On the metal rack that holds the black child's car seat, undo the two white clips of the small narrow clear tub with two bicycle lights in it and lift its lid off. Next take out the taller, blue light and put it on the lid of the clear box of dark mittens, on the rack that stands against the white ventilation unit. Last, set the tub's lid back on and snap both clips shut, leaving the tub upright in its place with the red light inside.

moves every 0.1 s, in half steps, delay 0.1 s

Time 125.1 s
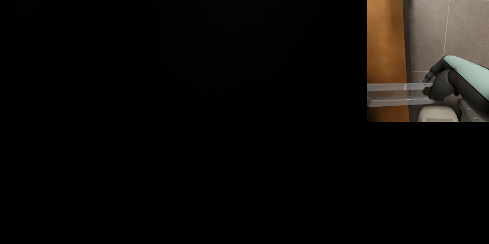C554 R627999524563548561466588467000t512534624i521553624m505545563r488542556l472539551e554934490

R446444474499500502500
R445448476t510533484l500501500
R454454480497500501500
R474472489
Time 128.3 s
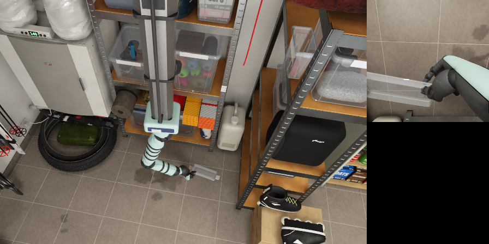C554 R542999499563550560464587465001t515533624i521553624m505545563r488543555l472540551e456930471

hold
hold
hold
hold
R500496500
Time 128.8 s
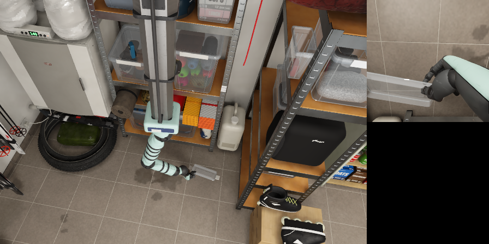C554 R541999499563550560464587465001t515533624i521553624m505545563r488543555l472540551e456930471

R500490500e500490500
R500484500e502482501
R500478500e502476501
R500470500e500470500
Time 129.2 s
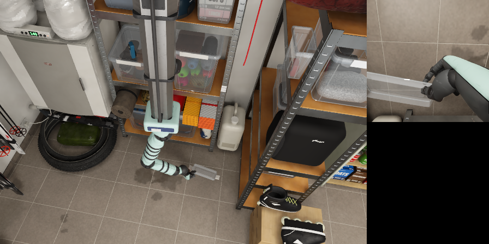C554 R541999499563550560464587465001t515533624i521553624m505545563r488543555l472540551e456926471

R500464500e500464500
R500460500e500460500
R500454500e497458501
R500448500e494456499
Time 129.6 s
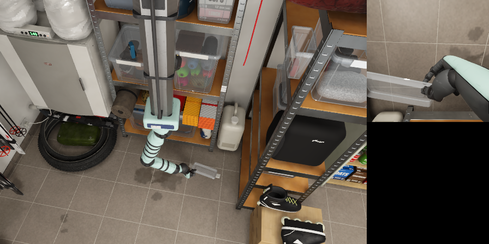C554 R541999499563550560464587465001t515533624i521553624m505545563r488543555l472540551e455920471

R500452500t508535482i498476487e496458500
R500456500e498460499
R502458501e500460500
R500460500e500460500
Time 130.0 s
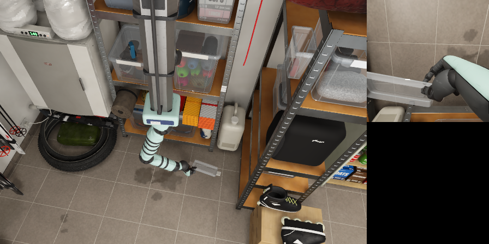C554 R541999499563550560464586465001t515534624i521554624m505545563r488543555l472540551e454911471

R500460500e500460500
R500460500e500460500
R500460500e502460501
R500460500e500458500
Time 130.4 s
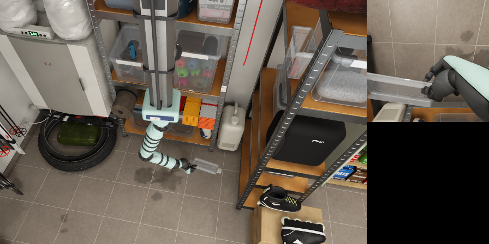C554 R541999499563550560464587465000t515534624i521554624m505545563r488543555l472540551e454900471

R500460500e503460499
R500458500e500458500
R502456501e498458499
R500458500e500460500
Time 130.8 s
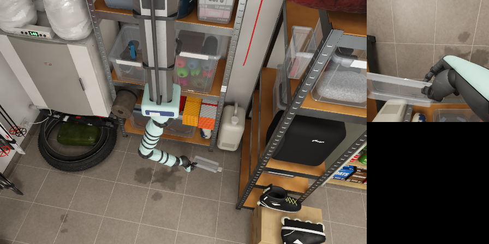C554 R541993499563550560464587465000t515534624i521554624m505545563r488543555l472540551e454890471

R500460500e500460500
R500460500e500460500
R500460500e500460500
R500460500e500460500
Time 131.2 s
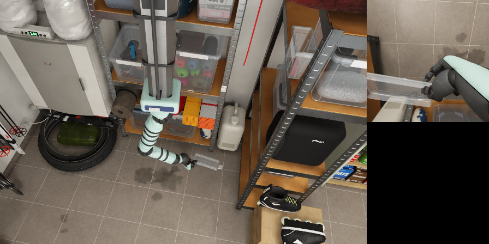C554 R541984499563550560464587465000t515534624i521554624m505545563r488543555l472540551e454881471

R500462500e502460501
R500458500e500458500
R500458500e500458500
R500458500e500458500
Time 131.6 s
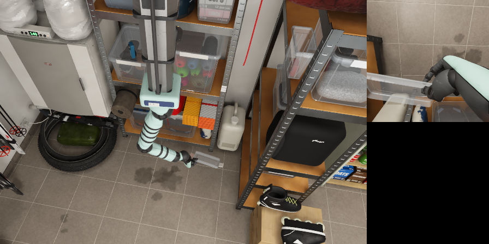C554 R541975499563550560464587465000t515534624i521554624m505545563r488543555l472540551e455872471

R500458500e500458500
R502456501e500458500
R500456500e500458500
R500456500e500458500
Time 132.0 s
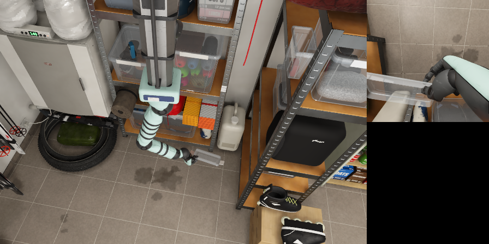C554 R541967499563550560464587465000t515534624i521554624m505545563r488543555l472540551e455865471

R500458500e500458500
R500460500e500458500
R500460500e500458500
R500458500e500458500
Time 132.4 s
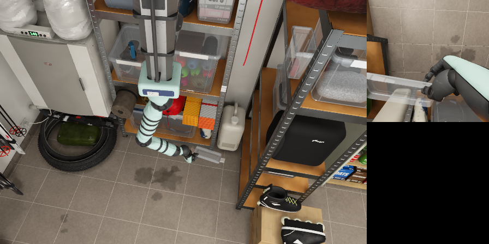C554 R541957499563550560464587465000t515534624i521554624m505545563r488543555l472540551e455856471

R500456500e500458500
R500458500e500458500
R500458500e500458500
R500458500e500458500
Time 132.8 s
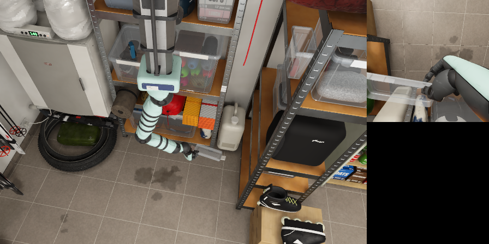C554 R541948499563550560464587465000t515534624i521554624m505545563r488543555l472540551e455847471

R500458500e500458500
R500460500e502458501
R500462500e504460500
R500468500e506460501
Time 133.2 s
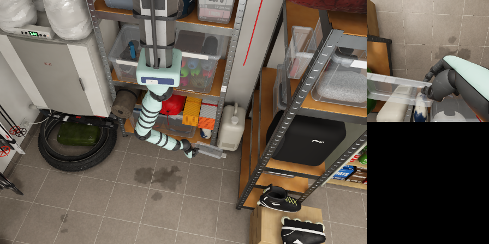C554 R541939499563550560464587465000t515534624i521554624m505545563r488543555l472540551e455837471

R500474500e504468500
R500482500e502480501
R500488500e500488500
R500492500
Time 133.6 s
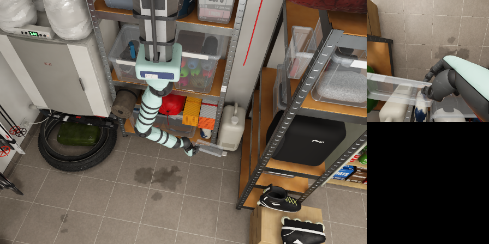C554 R541933499563550560464587465000t515534624i521554624m505545563r488543555l472540551e456831471

hold
hold
hold
R500496500
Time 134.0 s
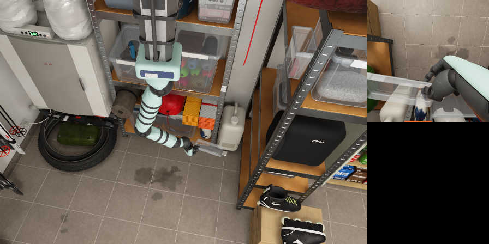C554 R541933499563550560464587465000t515534624i521554624m505545563r488543555l472540551e456830471

R500490500e499492502
R500480500e500480500
R500468500t508535482i498477488e500468500
R500458500e497460501
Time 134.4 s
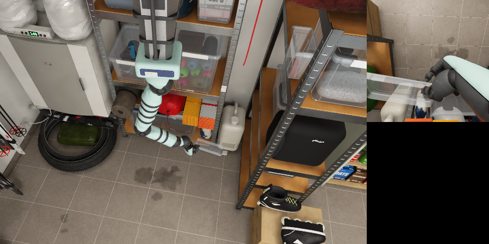C554 R541929499563550560464587465000t515534624i521554624m505545563r488543555l472540551e456828471

R500450500e493456501
R500450500e494458499
R500456500e497460501
R500460500e500460500
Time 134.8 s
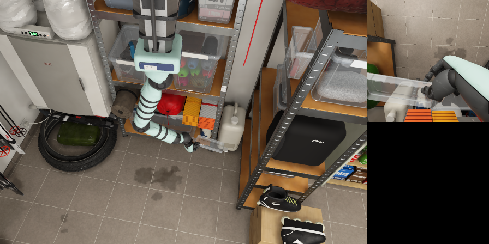C554 R541918499563550560464587465000t515534624i521555625m505545563r488543555l472540551e454817471

R500460500e500460500
R500462500e502460501
R500460500e502460501
R502458501e500458500
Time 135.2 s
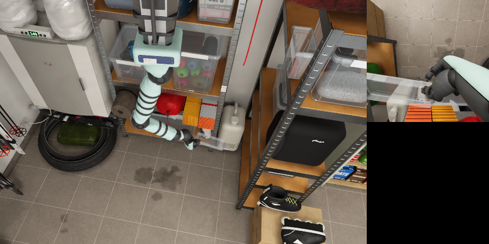C554 R541910499563550560464587465000t515534624i521555625m505545563r488543555l472540551e455810471

R502458501e500460500
R500458500e500460500
R500458500e497458501
R500460500e500460500
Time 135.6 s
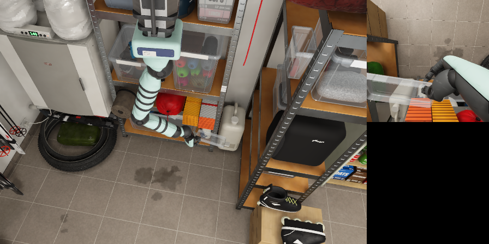C554 R541901499563550560464587465000t515534624i521555625m505545563r488543555l472540551e455801471

R500462500e500460500
R500460500e500460500
R500460500e500460500
R500464500e503460499
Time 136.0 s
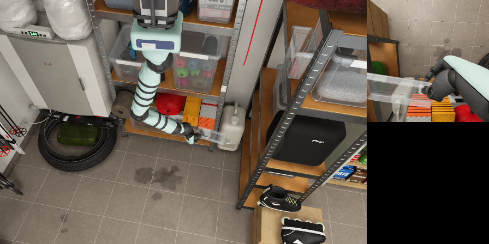C554 R541892499563550560464587465000t515534624i521555625m505545563r488543555l472540551e455792471

R500476500e509466500
R500488500e506482501
hold
hold
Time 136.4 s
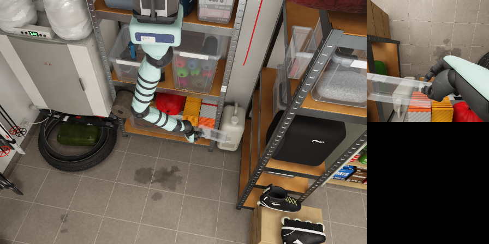C554 R541888499563550560464587465000t515534624i521555625m505545563r488543555l472540551e456785471

hold
hold
R519484511508502486500
R539466521519504471500t508536480i498474486
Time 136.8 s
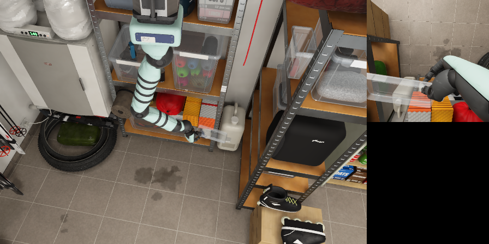C554 R543887500565546561467589468000t515534624i521555625m505545563r488543555l472540551e455785471

R553454530526506461500t508537480
R558446532529506454500i498473485
R561436531529504449500
R559430526525504448500
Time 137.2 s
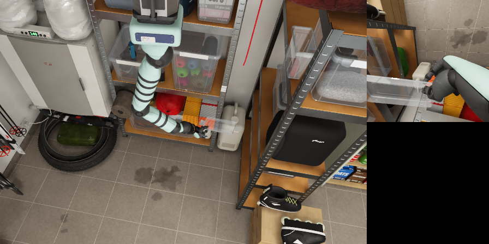C554 R554876506576515563492599485000t515535624i521555625m505545563r488543555l472540551e456785473

R553426519521502446500
R549422513518502444500
R543418506513504445500
R539414502507506444500
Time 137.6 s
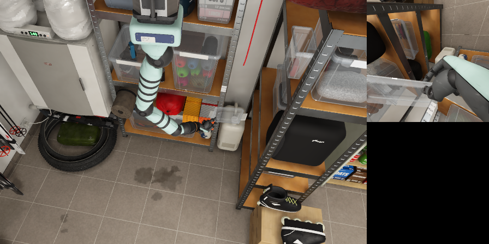C554 R566855510574471561537593500000t514535623i521555625m505545563r488543555l472540551e462787475

R533414495501508444500
R529414489496510444500
R525416483489512445500
R521418483484514447500
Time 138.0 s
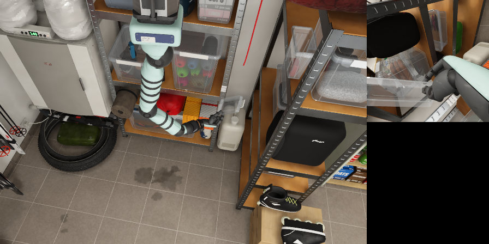C554 R572835507560444558571570494000t514535623i521555625m505545563r488543555l472540551e467788474

R519422482480518452500
R515428480474520454500
R512434477471522457500
R515434476470524459500
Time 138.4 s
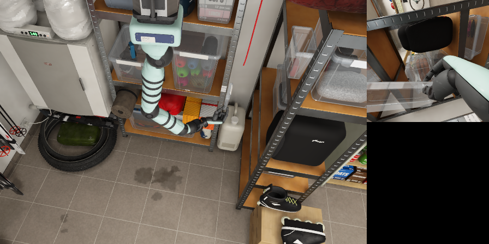C554 R575821504548437561587542474000t513536623i521555625m505545563r488543555l472540551e469788473

R511438479468526462500
R511442479465528465500
R508446482463530471500
R509448480464532473500
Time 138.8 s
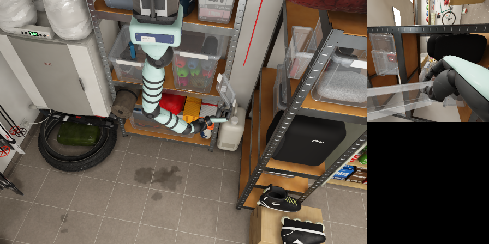C554 R578808499544441568586507450000t511537623i521555625m505545563r488543555l472540551e470789473

R506450481464532473500t513534481i498472484
R510450482464532473500
R508448482463532475500
R506446481464534478500
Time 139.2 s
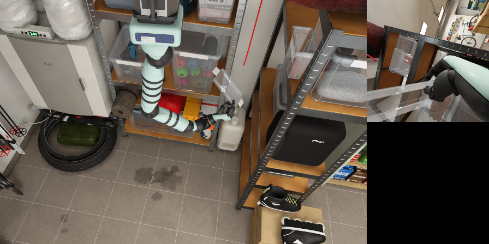C554 R580797496550452572570474433000t511537622i521555625m505545563r488543555l472540551e468788473

R506446481463536480500
R508444482464538482500t514534481i498471483
R509444480464538482500
R508444482463538484500
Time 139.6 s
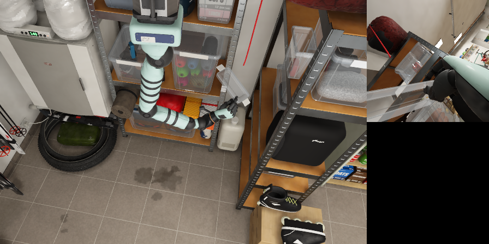C554 R582785492564464568544445429000t511537622i521556625m505545563r488543555l472540551e465788473

R508442482465540485500
R508438482465540485500t515534481i498470483
R509430480466542487500
R512422477466542492500
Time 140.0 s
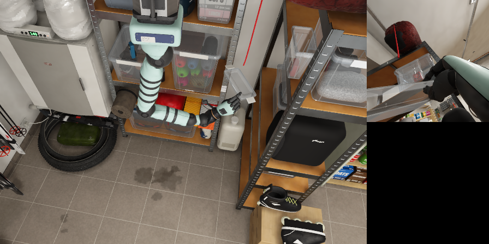C554 R584772487579473555516422439000t512537622i521556625m505545563r488543555l472540551e463787473

R512418477469542495500
R512418477472544494500
R511424481476538496500
R510438482479532497500
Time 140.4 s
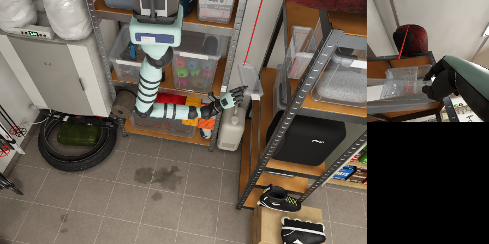C554 R588754482592480532495410457000t515537623i521556626m505545563r488543555l472540551e461787472

R505464489487518499500
R502488496496506498500
hold
hold
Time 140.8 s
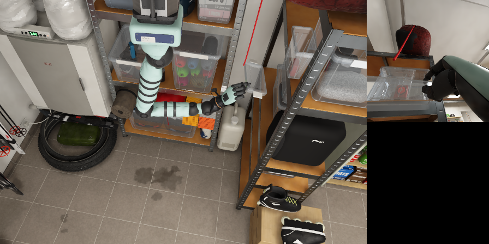C554 R589748479596481523490407466000t516537623i521557626m505545563r488543555l472540551e462787472

Rt511534481i498468481
hold
hold
R509470500501496492500
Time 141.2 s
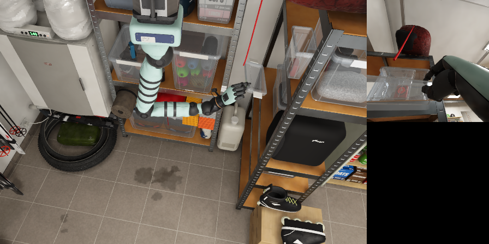C554 R589748479595481523490407465000t516536623i521556626m505545563r488543555l472540551e462787472

R520438498501494483500
R528420497501492478500
R526416496501490478500
R526410496501490478500
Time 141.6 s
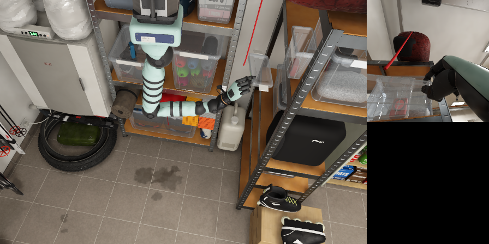C554 R594732479590468529479409464000t516536623i521557626m505545563r488543555l472540551e474789473

R526410496500492480500
R523408497500494485500
R520408498500494489500
R518408499502496495500
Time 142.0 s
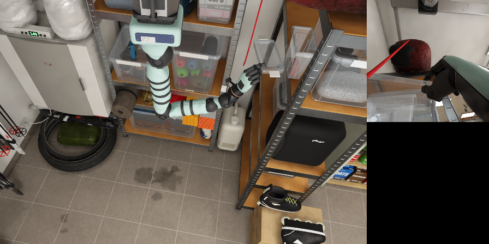C554 R599711479584458534471412463000t516536623i521557626m505545563r488543555l472540551e490790472

R515406500501498498500t509534482
R521408503
R531418505
R548444510503502499500
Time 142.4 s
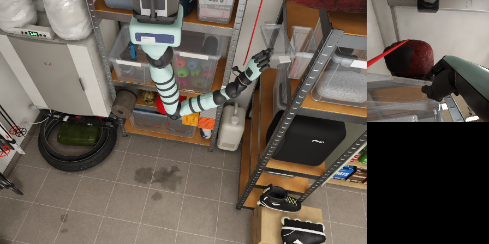C554 R603693479583457535470412462000t516536623i521556626m505545563r488543555l472540551e501788472

R563472515503506499500
R568492519500510500500
R562504523500512500500
R550510526500514500500
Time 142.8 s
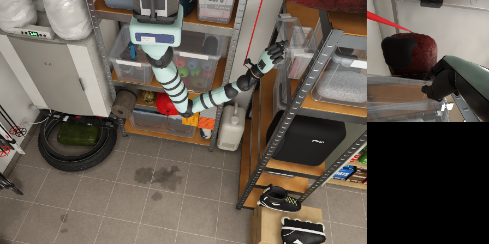C554 R618688483585456529467413464000t516536623i521556626m505545563r488543555l472540551e518784473

R540512528500516500500
R535514530500516500500
R529516533500516500500
R517510521
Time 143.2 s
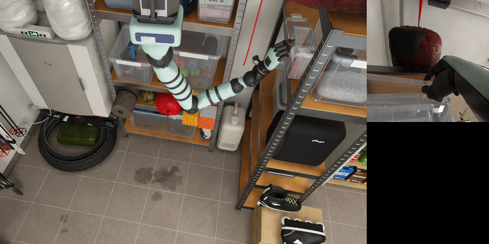C554 R625691488588456520464413468000t516536623i521556626m505545563r488543555l472540551e522782477

hold
hold
hold
hold
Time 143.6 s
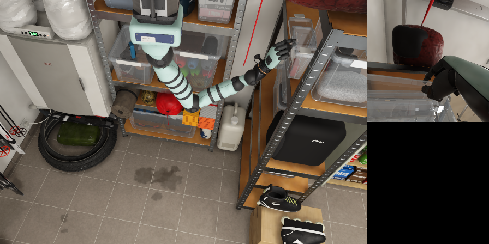C554 R626691490588456518463413469000t516536623i521556626m505545563r488543555l472540551e523781478

R502506501499504506500
R504512502499506513500
R501512503499504513500
R499510502499502508500
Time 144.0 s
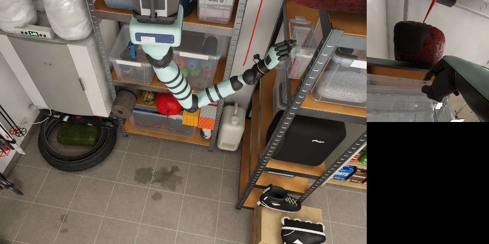C554 R627694490591463516468410470000t516536623i521556626m505545563r488543555l472540551e521782479

R502510501
R502508501
R500504500500500500500t509533482
hold
